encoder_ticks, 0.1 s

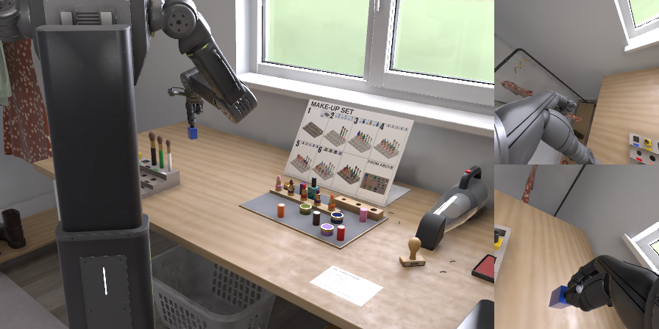R joints 11 34 -23 104 17 -67 31, 520 -254 966, -1 0 -100, 100 -2 -1, 8, tips 13 29 105, 21 48 106, 5 50 105, -8 36 47, -19 35 43. L joints 131 25 -112 102 88 -69 77, 548 32 1351, 0 0 -100, -100 0 0, 81, tips 13 10 103, 18 -89 104, 3 -90 105, -11 -90 102, -24 -88 86. Torso joints 917. Base. Camera -1330 -223 1511, 92 -12 -36, -13 -99 0
2171,2432,1784,3231,2239,1286,2398,8,13,29,105,21,48,106,5,50,105,-8,36,47,-19,35,43,3534,2335,771,3209,3053,1268,2922,81,13,10,103,18,-89,104,3,-90,105,-11,-90,102,-24,-88,86,917,0,0,2048

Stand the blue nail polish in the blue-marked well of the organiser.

2275,2339,1704,3120,2236,1315,2333,0,15,42,101,19,40,103,5,45,103,-8,36,47,-18,35,43,3534,2336,771,3210,3054,1267,2922,81,13,10,103,18,-89,104,3,-90,105,-11,-90,102,-24,-88,86,917,0,0,2048
